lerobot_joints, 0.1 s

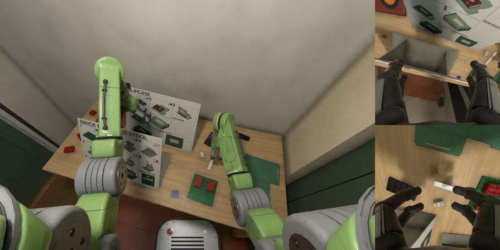R joints -7 -8 43 62 139 120 -28, 485 -146 79, -1 0 -100, -100 10 1, 58, tips 18 -37 138, 18 37 137, -18 36 137, -18 -37 137. L joints 5 -8 88 35 67 -156 152, 518 234 303, 0 0 -100, -1 -100 0, 126, tips 18 74 147, 18 -74 147, -18 -74 147, -18 74 147. Torso joints 826. Base. Head 0 55. Camera 104 0 863, 57 0 -82, 0 -100 0
{"right_j1.pos": -7.1, "right_j2.pos": -8.2, "right_j3.pos": 42.9, "right_j4.pos": 62.4, "right_j5.pos": 139.1, "right_j6.pos": 120.3, "right_j7.pos": -28.5, "right_grip.pos": 46, "right_thumb_x.pos": 18.4, "right_thumb_y.pos": -37.1, "right_thumb_z.pos": 137.6, "right_index_x.pos": 18.4, "right_index_y.pos": 36.6, "right_index_z.pos": 137.3, "right_middle_x.pos": -18.4, "right_middle_y.pos": 36.4, "right_middle_z.pos": 137.2, "right_ring_x.pos": -18.4, "right_ring_y.pos": -36.7, "right_ring_z.pos": 137.2, "left_j1.pos": 4.9, "left_j2.pos": -7.9, "left_j3.pos": 88.3, "left_j4.pos": 35.3, "left_j5.pos": 67.4, "left_j6.pos": -156.3, "left_j7.pos": 152.0, "left_grip.pos": 100, "left_thumb_x.pos": 18.4, "left_thumb_y.pos": 74.0, "left_thumb_z.pos": 146.6, "left_index_x.pos": 18.4, "left_index_y.pos": -74.1, "left_index_z.pos": 146.5, "left_middle_x.pos": -18.4, "left_middle_y.pos": -74.1, "left_middle_z.pos": 146.5, "left_ring_x.pos": -18.4, "left_ring_y.pos": 74.1, "left_ring_z.pos": 146.5, "t1.pos": 826.4, "forward.pos": 0.0, "left.pos": 0.0, "turn_left.pos": 0.0, "pan.pos": 0.0, "tilt.pos": 55.0}

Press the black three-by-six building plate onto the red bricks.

{"right_j1.pos": -6.5, "right_j2.pos": -5.5, "right_j3.pos": 42.5, "right_j4.pos": 59.4, "right_j5.pos": 140.0, "right_j6.pos": 118.7, "right_j7.pos": -37.6, "right_grip.pos": 46, "right_thumb_x.pos": 18.4, "right_thumb_y.pos": -37.3, "right_thumb_z.pos": 137.6, "right_index_x.pos": 18.4, "right_index_y.pos": 36.9, "right_index_z.pos": 137.3, "right_middle_x.pos": -18.4, "right_middle_y.pos": 36.7, "right_middle_z.pos": 137.2, "right_ring_x.pos": -18.4, "right_ring_y.pos": -37.0, "right_ring_z.pos": 137.3, "left_j1.pos": 4.9, "left_j2.pos": -7.9, "left_j3.pos": 88.4, "left_j4.pos": 35.3, "left_j5.pos": 67.4, "left_j6.pos": -156.3, "left_j7.pos": 152.1, "left_grip.pos": 100, "left_thumb_x.pos": 18.4, "left_thumb_y.pos": 74.0, "left_thumb_z.pos": 146.6, "left_index_x.pos": 18.4, "left_index_y.pos": -74.1, "left_index_z.pos": 146.5, "left_middle_x.pos": -18.4, "left_middle_y.pos": -74.1, "left_middle_z.pos": 146.5, "left_ring_x.pos": -18.4, "left_ring_y.pos": 74.1, "left_ring_z.pos": 146.5, "t1.pos": 826.3, "forward.pos": 0.0, "left.pos": 0.0, "turn_left.pos": 0.0, "pan.pos": 0.1, "tilt.pos": 55.0}
